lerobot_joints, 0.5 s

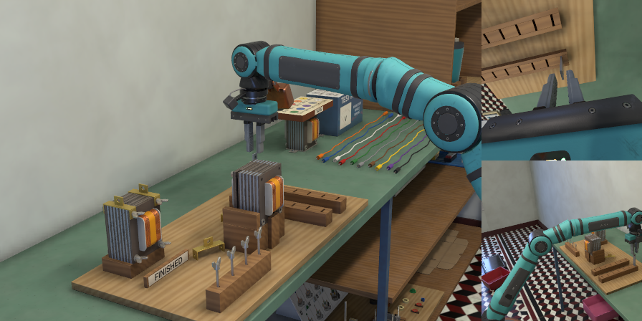R joints 4 32 56 0 91 77, 967 -66 148, 0 0 -100, 99 15 0, 18. Base. Camera -61 1214 653, 61 -73 -31, -77 -64 -3
{"j1.pos": 4.2, "j2.pos": 32.3, "j3.pos": 56.1, "j4.pos": 0.0, "j5.pos": 91.1, "j6.pos": 77.0, "grip.pos": 16, "forward.pos": 0.0, "left.pos": 0.0, "turn_left.pos": 0.0}

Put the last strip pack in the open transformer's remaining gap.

{"j1.pos": 4.1, "j2.pos": 32.3, "j3.pos": 57.3, "j4.pos": -0.2, "j5.pos": 89.7, "j6.pos": 77.1, "grip.pos": 16, "forward.pos": 0.1, "left.pos": -0.1, "turn_left.pos": 0.0}
